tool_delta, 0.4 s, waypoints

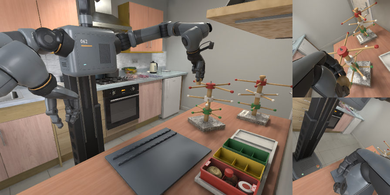R -264 216 437, 0 100 0, 29 0 96, 22, tips 17 28 123, 25 67 125, 6 66 125, -13 40 66. L 284 136 786, 5 100 -8, -55 -4 -84, 23, tips 17 -25 123, 25 -64 125, 6 -65 125, -14 -43 56. Base. Camera 474, 0 30 95, 100 0 0

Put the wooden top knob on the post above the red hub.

R500500500500500500499t500499501i500501501m500499500r500500499 L504365485503494475485t506460483i498521492m500520491r500500500 B500500500
